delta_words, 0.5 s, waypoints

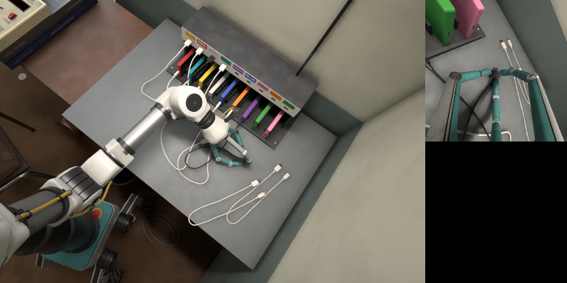R 173 824 205, 64 66 -38, -27 -28 -92, 21, tips 0 -21 200, 13 8 200, -13 8 199. Base. Camera 841, 8 95 31, 100 -8 0

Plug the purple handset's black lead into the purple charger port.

R right 1 down 2 away 3 tipnear 9 cw 1 tipright 3 close 21t500511497i491495497m508495497 B500500500
